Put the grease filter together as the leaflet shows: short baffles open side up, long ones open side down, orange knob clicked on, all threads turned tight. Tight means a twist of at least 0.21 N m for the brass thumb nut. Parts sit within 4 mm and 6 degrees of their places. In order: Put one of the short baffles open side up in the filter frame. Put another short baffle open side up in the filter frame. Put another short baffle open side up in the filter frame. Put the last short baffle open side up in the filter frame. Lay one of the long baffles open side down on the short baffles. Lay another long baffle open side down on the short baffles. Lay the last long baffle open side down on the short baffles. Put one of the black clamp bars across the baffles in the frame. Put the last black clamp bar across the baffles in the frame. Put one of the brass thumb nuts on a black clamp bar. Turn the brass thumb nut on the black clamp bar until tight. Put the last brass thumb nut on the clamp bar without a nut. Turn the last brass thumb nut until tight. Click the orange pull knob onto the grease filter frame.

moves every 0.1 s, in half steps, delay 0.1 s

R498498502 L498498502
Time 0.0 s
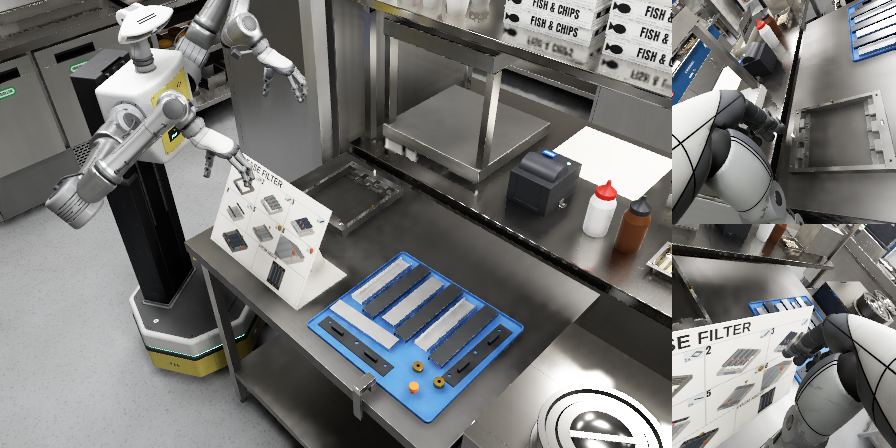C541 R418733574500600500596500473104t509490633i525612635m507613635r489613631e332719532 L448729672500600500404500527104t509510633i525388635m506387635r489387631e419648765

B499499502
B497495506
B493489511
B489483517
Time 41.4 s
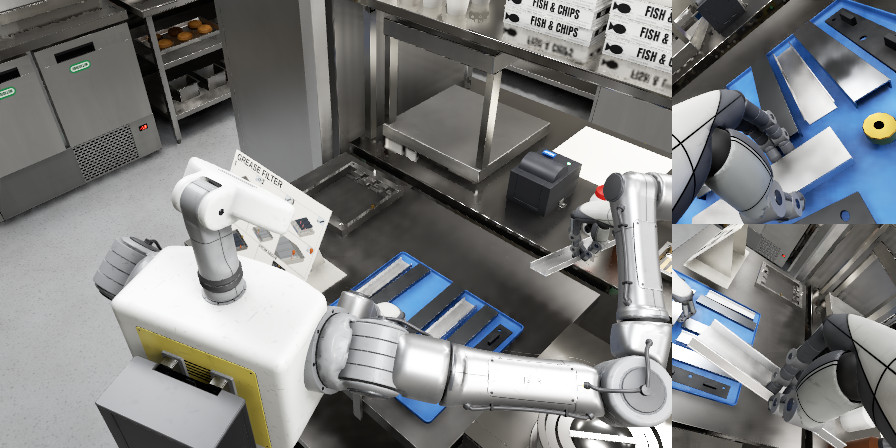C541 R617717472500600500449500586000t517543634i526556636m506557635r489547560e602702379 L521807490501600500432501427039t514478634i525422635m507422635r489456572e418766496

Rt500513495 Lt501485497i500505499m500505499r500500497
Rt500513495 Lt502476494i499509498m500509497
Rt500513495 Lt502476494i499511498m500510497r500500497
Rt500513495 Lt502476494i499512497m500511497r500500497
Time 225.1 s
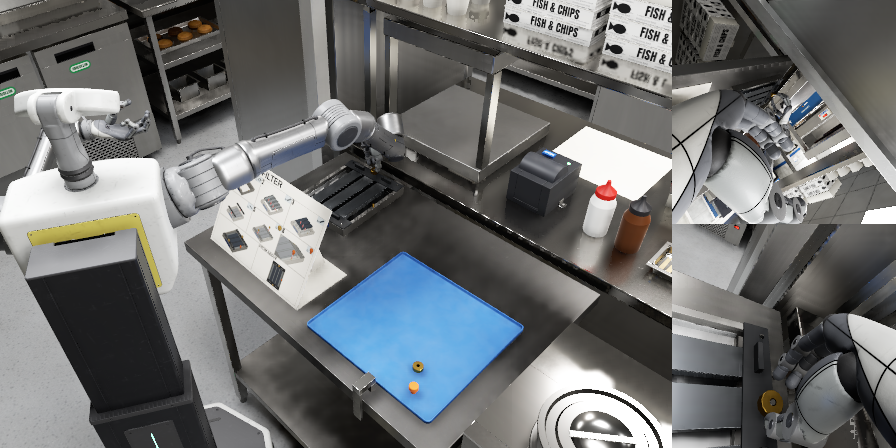C541 R519795668501600500465500594035t514525634i525577636m507576635r489543571e491702579 L336728657577438512439422487050t513483634i526416635m507416635r489456571e268759559

hold
R495494497
R495498497t500501500i500497500m500498500
R497510496500502500500t501505500i500493500m500494500
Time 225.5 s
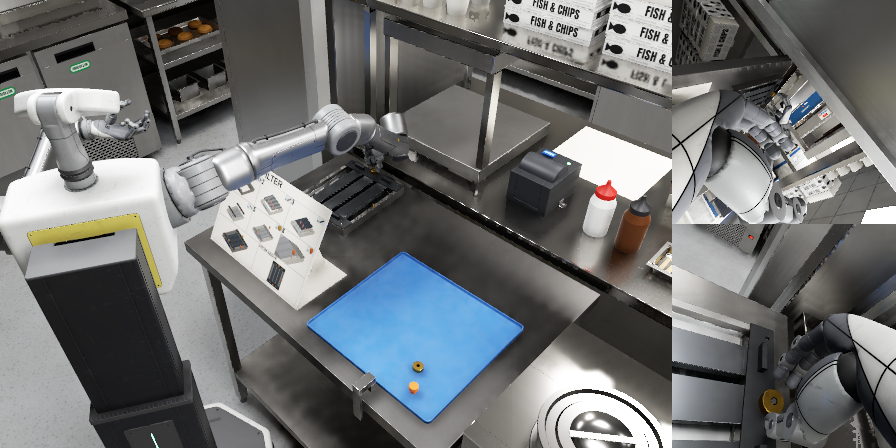C541 R519795668500600500461500592035t514525634i525576636m507576635r489543571e491705579 L336728657577437512439422487050t513483634i526416635m507416635r489456571e268759559

R497520496498502500500t501508501i500490500m500491500e493540504
R497518496498502500500t502510501i500489500m500490500e494542499
R497510496500504500500t502510500i500494499m500495500
Rt501507497i499495498m500496498
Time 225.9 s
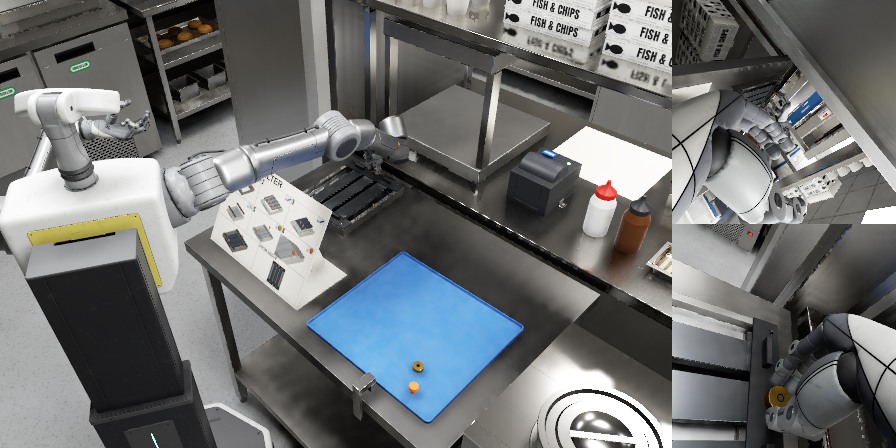C541 R519799668500600499463501593021t515530635i526567636m507568636r489543571e490710579 L336728657577437512439422487050t513483634i526416635m507416635r489456571e268759560

R497502495500506500500t502520492i498491496m499492495r500501498
R497502496500516500500t503531487i497484494m499485493r500500497
R497500496500532500500t504534486i497483494m499484493r500500497
R497498496500560500500t504533487m500485494r500500497
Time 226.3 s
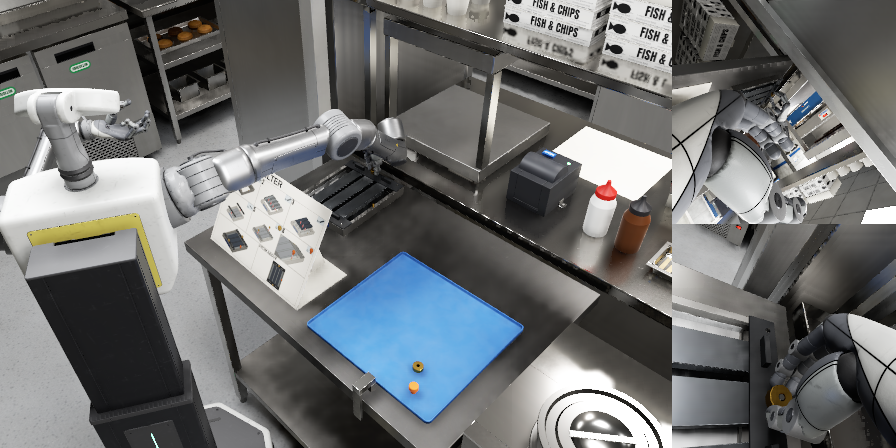C541 R519799668500600500472500596018t516532634i526566635m506567634r489544569e491708578 L336728657577437512439422487050t513483634i526416635m507416635r489456571e268758559

R497498496500584500500t503533487r500500497
R495498497500596500500t503533487r500500497
R495498497502598498500t503533487r500501497
R498498498502598498500t503532487r500501497e469474537
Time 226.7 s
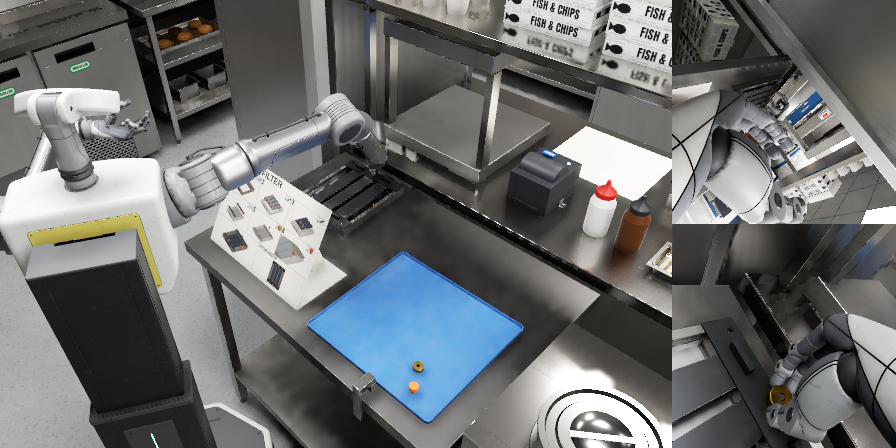C541 R519799668499600500533500594018t516533634i526566635m507568635r489544565e493696576 L336728657577437512439422486050t513483634i526416635m507416635r489456571e268758560

R497498496500598498500t503532487r500501497e476504530
R496498491496598501500t503533486e471522539
R496500491496590501500t503533487r500501498e461528547
R494498491496554499500t503532487
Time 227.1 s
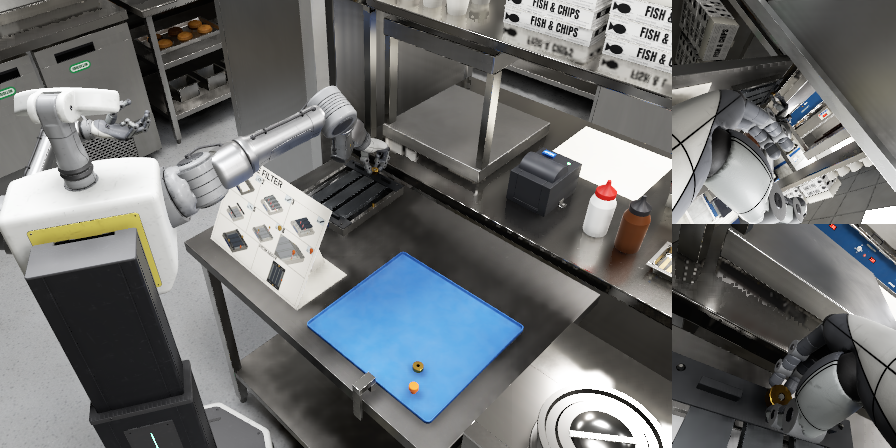C541 R519799669499600501587500550019t516532634i526566636m508568635r489545561e488694582 L336728657577437512439422487050t513483634i526416635m507416635r489456571e268758560

R493498495498520498500t503533486r500502499
Rt503532487
Rt503532487m498484492
Rt503531487
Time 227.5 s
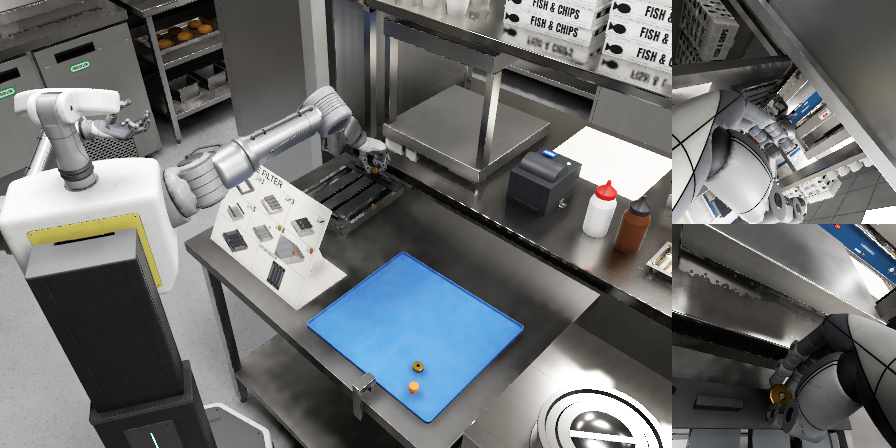C541 R519799668500600500594500535018t516533634i526566636m507568635r489547560e485696585 L336728657577437512439422487050t513483634i526416635m507416635r489456571e268759559

Rt503531487i497483493
Rt503531487
Rt503531488m500484493
Rt503531487
Rt503531487
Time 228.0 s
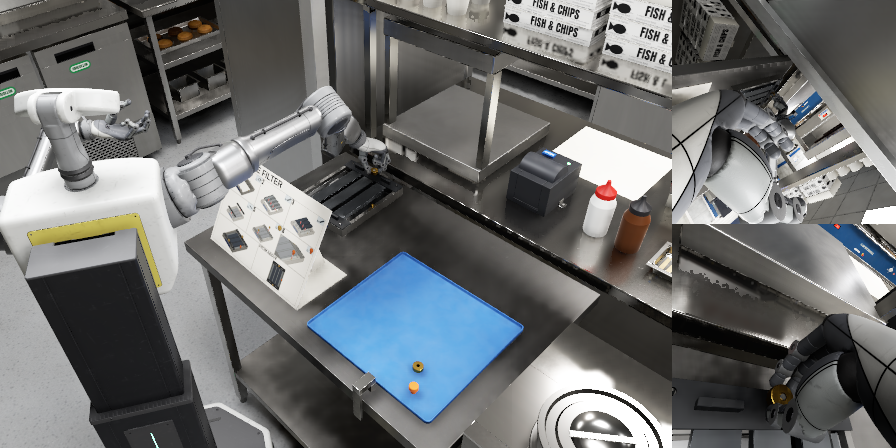C541 R519799668500600500594500535017t516533634i525566635m506568635r489547560e485696586 L336728657577437512439422487050t513483634i526416635m507416635r489456571e268759559

R499498496500512500500t503531487
R501496496500544500500t503531487
R502496498500570500500t502526490i498487495m500487494
R498496498500580498500t501525491i498489496
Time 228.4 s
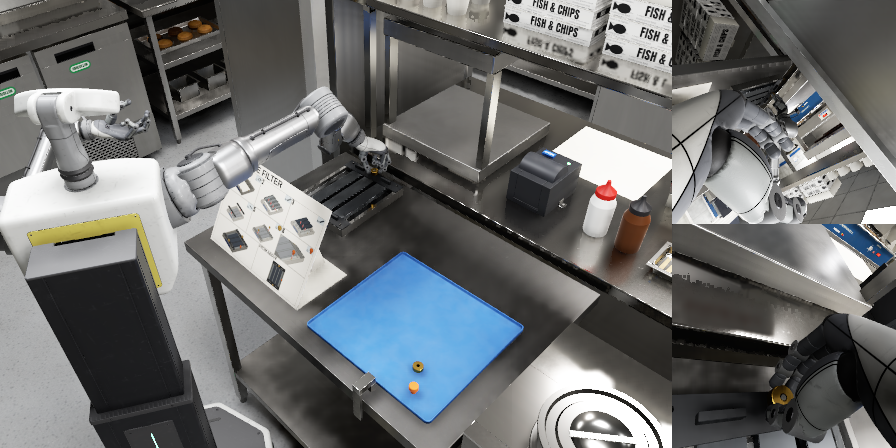C541 R519799668499600500599501514017t516533634i525564635m507569635r489547560e483697588 L336728657577437512439422486050t513483634i526416635m507416635r489456571e268759559

R495496495500568498500t502528489i498490496m499484493
R494498493498538500500t502531487i498489496m498480491
Rt501527489i499493498m498479491
R496496493t501527489m498477490
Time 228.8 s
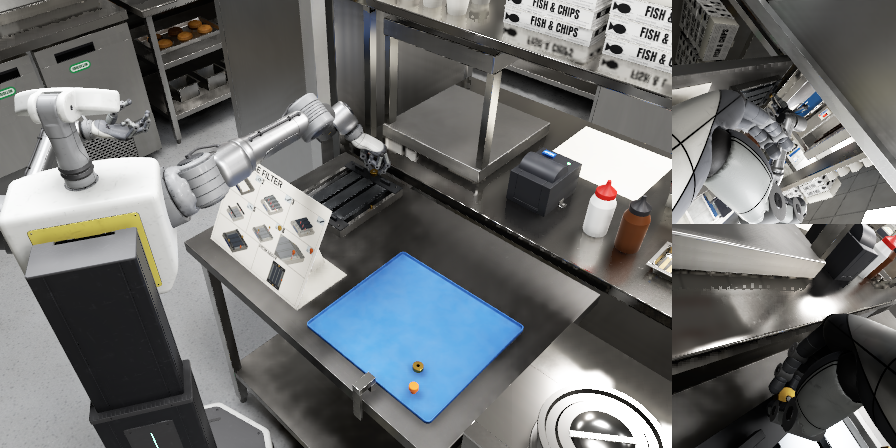C541 R519799668499600500597501475011t517537633i525557633m507571635r489547560e473706596 L336728657577437512439422487050t513483634i526416635m507416635r489456571e268759559

Rt501527489
Rt501528488m500476489
Rt501527489m501475489
Rt500527488i500499500m499474488
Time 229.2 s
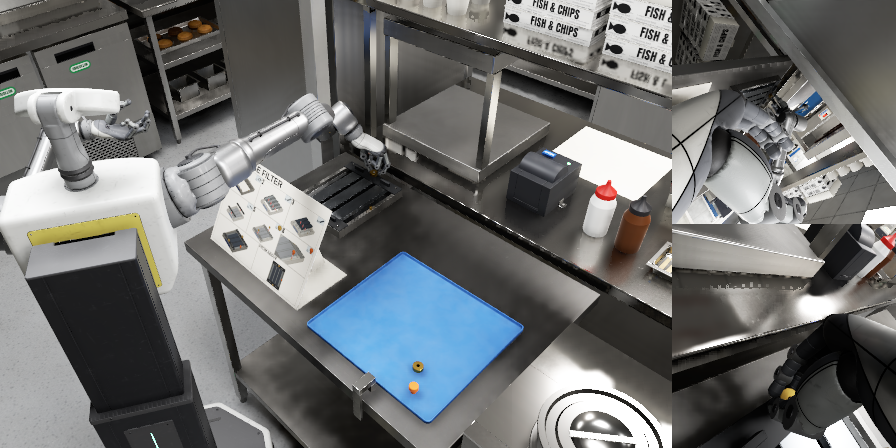C541 R519799668499600499597500475006t517540633i524553632m509570635r489547560e472706597 L336728657577437512439422487050t513483634i526416635m507416635r489456571e268759559

Rt500516494m496484494
R497494496t500502499m496496499
R497490495502496500500t500499500i500501500m498501500
R497484495500486500500t500499500m499501500e505482497
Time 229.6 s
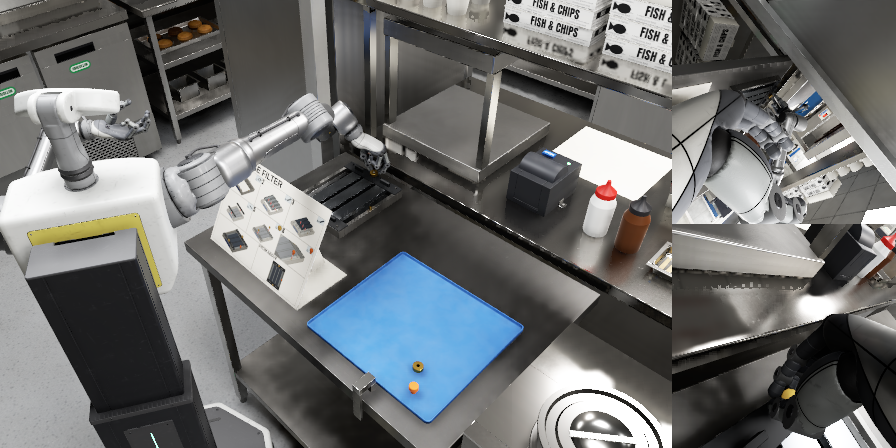C541 R519799668500600500597500476007t517539633i524553632m509571636r489547560e472706597 L336728657577437512439422487050t513483634i526416635m507416635r489456571e268759559

R498478492500476500500t500499500i500502500m499501499e514468491
R498480492502470500500t500499500i500502500m499501499e525470482
R498486490502466500500t499495500i500507501m500504500r500499501
R498490492500464500500t498490501i501515503m500507500r500498505
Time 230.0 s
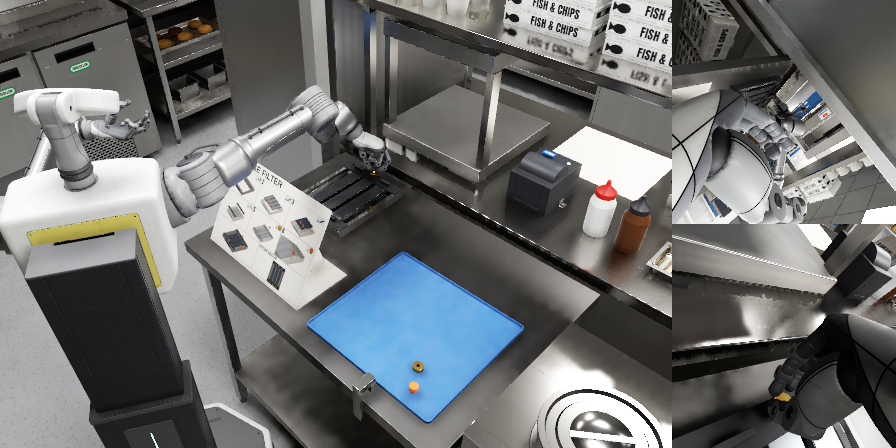C541 R519796667500600500600500494010t517537633i524555632m508572635r489547560e477699593 L336728657577437511439422487050t513483634i526416635m507416635r489456571e268759559

R498494492500464500500t498490501i501517503m499506500r500497507
R498496492500466500500t499493501i501513502m499502500r500498507
R498496492500464500500t499496501i501507501m499499500r500499506
R498496490502464502500m500498500
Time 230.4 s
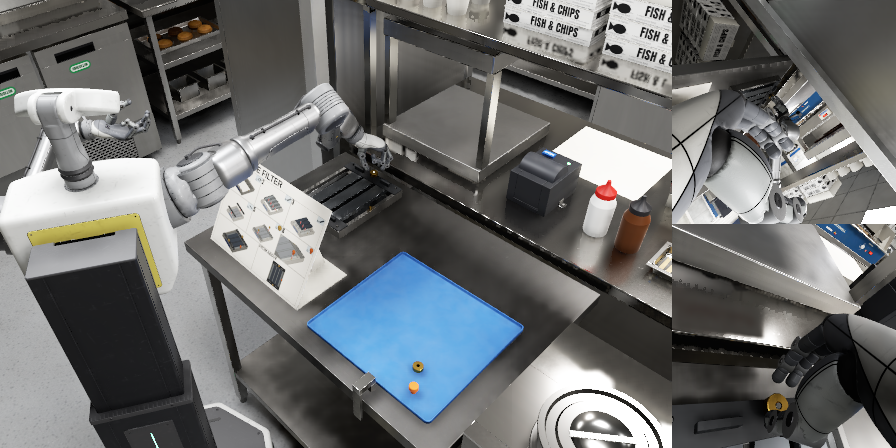C541 R519796667501600499598499521033t515527634i525574635m507578635r489544568e484694587 L336728657577437512439422487050t513483634i526416635m507416635r489456571e268759560

R498494490502464502500t500499500
R498494490500466500500i500501500m500499500r500500501e513490485
R498496492500470500500
R497496496502474502500
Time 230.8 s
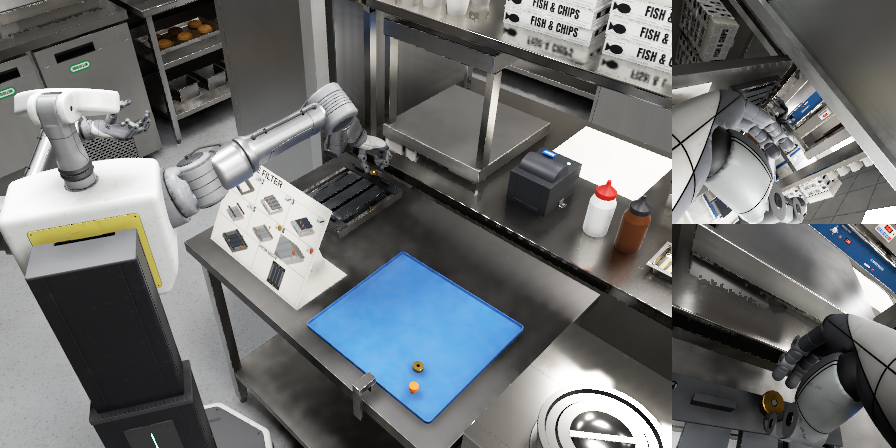C541 R518795665501600500589499546035t514525634i526576635m507577635r489544571e489691581 L336727657577437511439422486050t513483634i526416635m507416635r489456571e268759559

R499498494502480502500
hold
hold
R500496498500500500500
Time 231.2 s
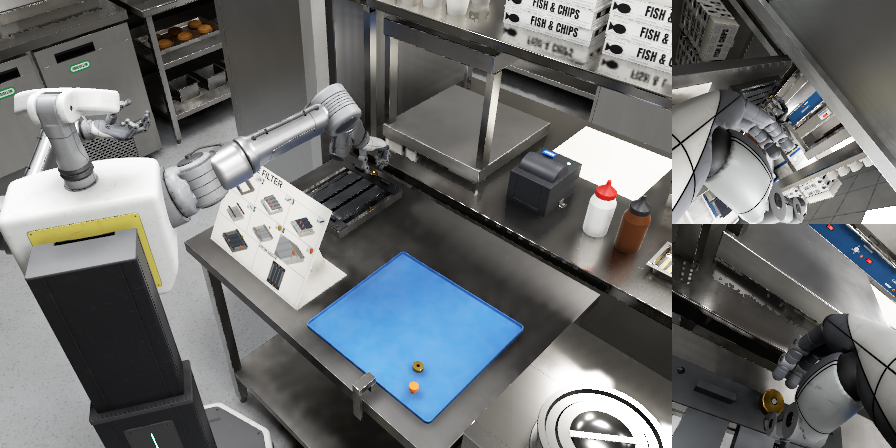C541 R518795665500600500583500556035t514525634i526576635m507576635r489544571e491690578 L336728657577437512439422487050t513483634i526416635m507416635r489456571e268758559

hold
R497496496
R497500496t500503500i500497500m500497500
R499512494t501506500i500494500m500494500
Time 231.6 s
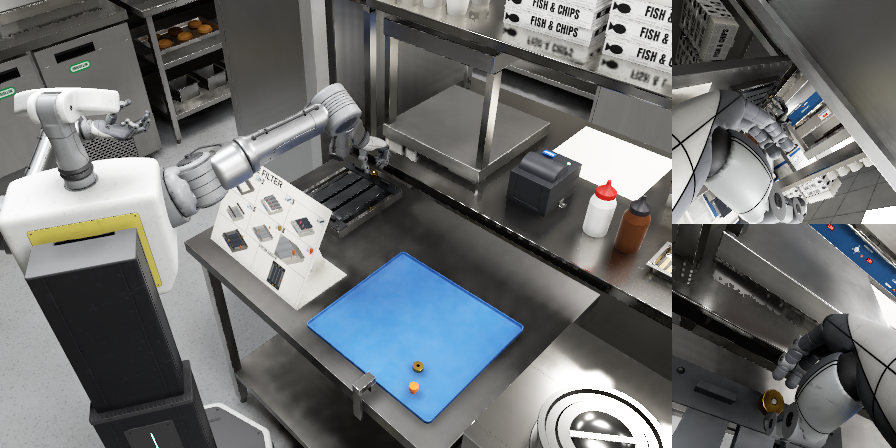C541 R518795665500600500583500556035t514525634i526576635m507576635r489544571e491690578 L336728657577437512439422487050t513483634i526416635m507416635r489456571e268758559

R499522494t501509500i500491500m500491500
R499518494t502510500i500490500m500489500
R497510496t500502499i500499499m500499499
Rt501512496i499495498m500497497r500500498
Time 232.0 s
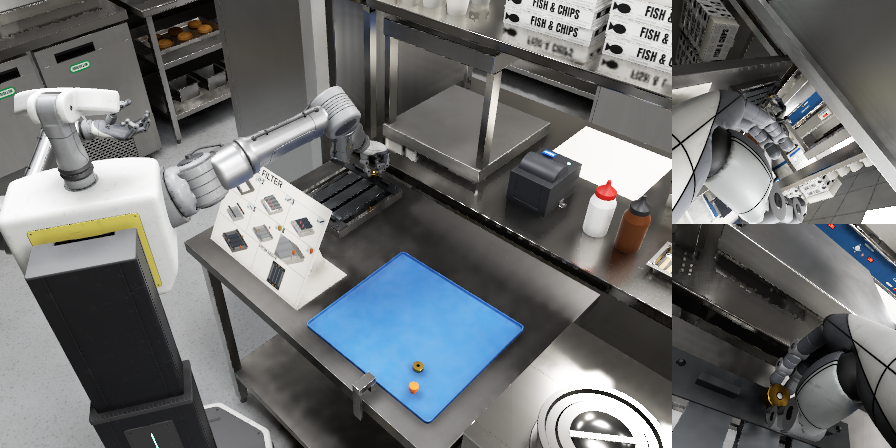C541 R519799664500600500583500556020t515531635i526568636m507567636r489544571e491693579 L336728657577437512439422487050t513483634i526416635m507416635r489456571e268758559

Rt502525490i498489495m499492494r500500497
Rt503531487i497484494m499487494r500500497
Rt503530488r500500497
Rt503530488i497483494m500487495r500500497
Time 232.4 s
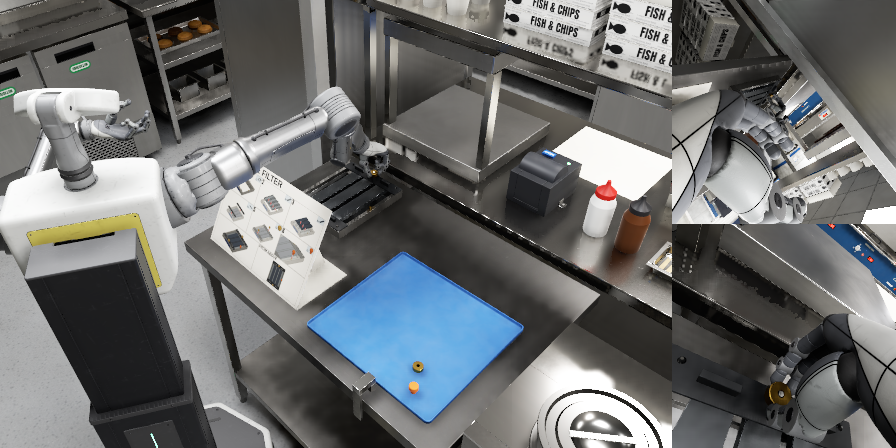C541 R518800664500600500583500556018t516534633i526569635m506567634r489544568e491693579 L336728657577437512439422487050t513483634i526416635m507416635r489456571e268758560

Rt503530488r500500497
Rt503530487r500501497
Rt503530487r500501497
R498498498500504500500t503530487m499488495r500501497
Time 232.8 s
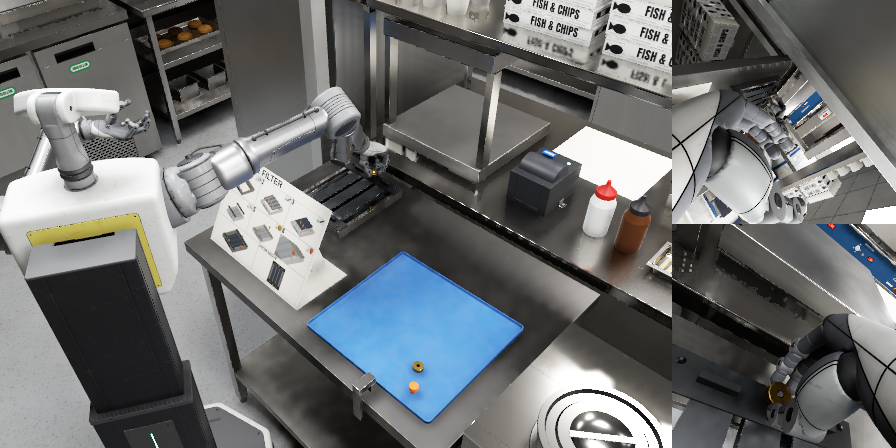C541 R518800664500600500583500556018t516534633i526569635m507567634r489544564e491693579 L336728657577437512439422487050t513483634i526416635m507416635r489456571e268758560

R500498498500516500500t503530488r500501497
R500498498500524500500t502530488
R498498498500528500500t502530487r500501499
R498498498500524500500t502530487r500501499
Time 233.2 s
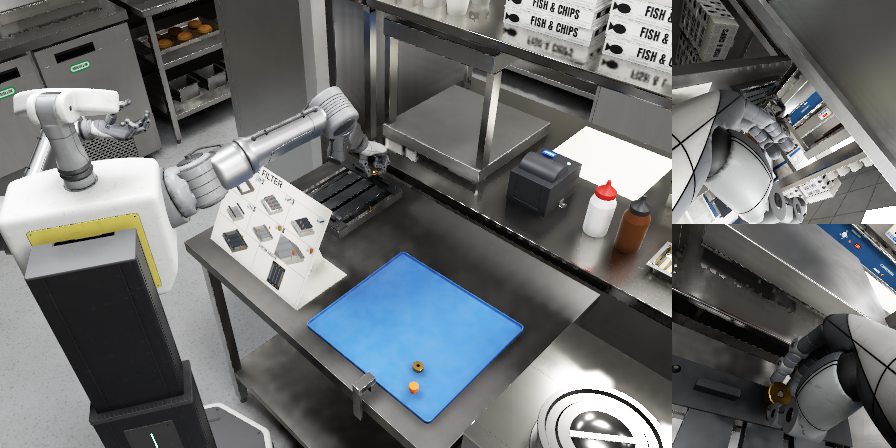C541 R518800664500600500589500546018t516534633i526568635m506567634r489545561e490694580 L336728657577437512439422487050t513483634i526416635m507416635r489456571e268758559

R498498498500514500500t502530487
Rt502530487
Rt502530487
Rt502530488
Rt502530488
Rt502530488
R498498500500506500500t502530488
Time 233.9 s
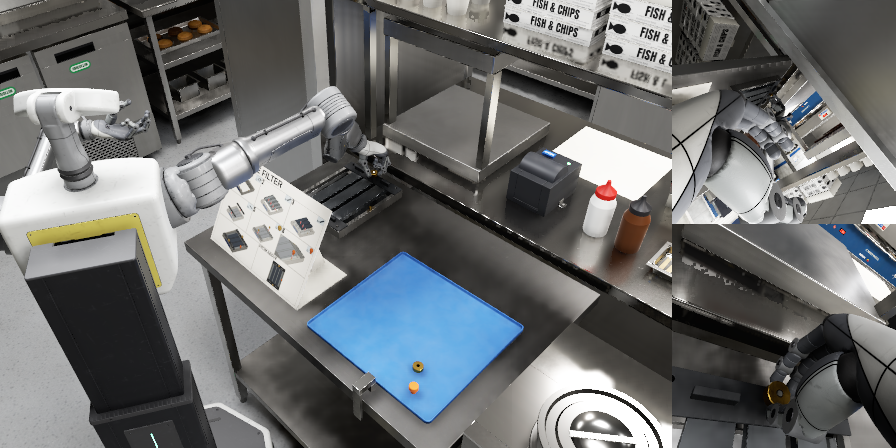C541 R518800664500600500592500539018t516534633i526568635m506566634r489546560e488694582 L336728657577437512439422487050t513483634i526416635m507416635r489456571e268758560

R498498500500516500500t502530488e480506523
R498498500500522500500t502531488m500489496
R496496503500524500500t502531487
R498496500500522500500t502530487m500492496
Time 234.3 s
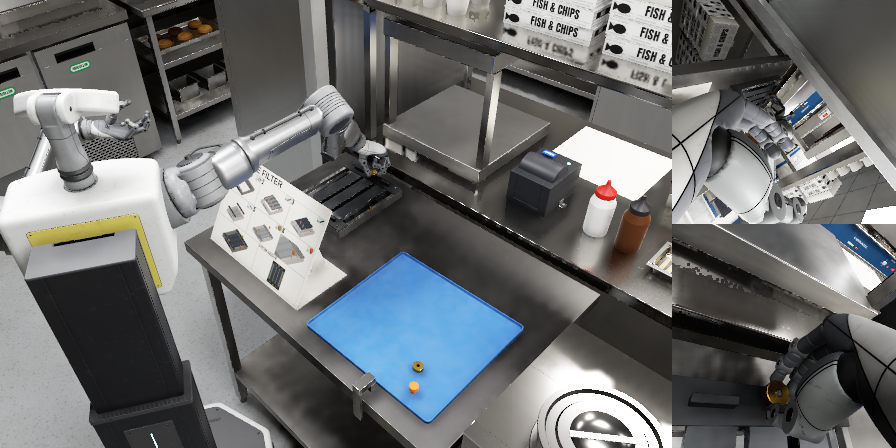C541 R518800664500600500596500529017t516534633i526569635m506564634r489546560e486694584 L336728657577437512439422487050t513483634i526416635m507416635r489456571e268759560

Rt502530487i496482494m500493497
Rt502530488
Rt501530488m500494498
R498498498500504500500t501529488i496480493
Rt501529488
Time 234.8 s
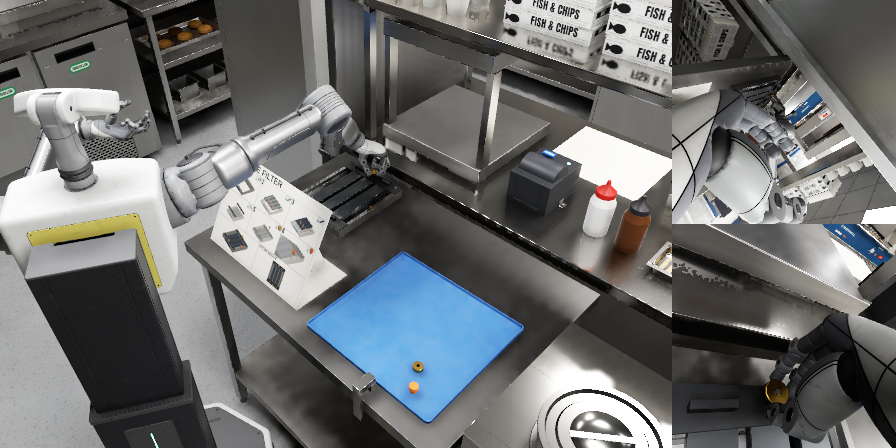C541 R518800664500600500597500523016t516535633i527570635m506563633r489546560e485695585 L336728657577437512439422487050t513483634i526416635m507416635r489456571e268759560

Rt501529488
Rt501529488
Rt500518494i497488496m500497499
R500496498t500503500i499498500m500499500
Rt500499500i500501500m500501500
hold
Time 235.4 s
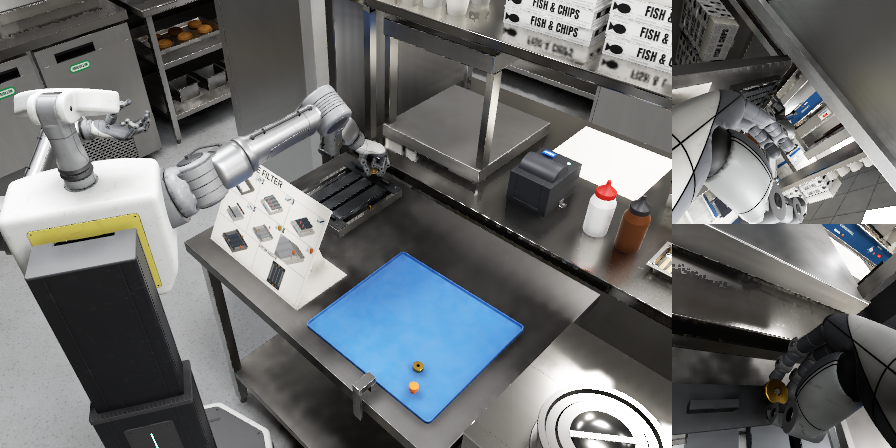C541 R518800664500600500598500522017t516534634i528570636m506563634r489546560e485695586 L336728657577437512439422487050t513483634i526416635m507416635r489456571e268759560

R497484496500500500500t500500499i500501500m500501500
R498456492500496500500m500502500
R501432484500488500500t500497500i500503500m500505500
R508428461500476500500t499493501i499506500m500510501r500498504
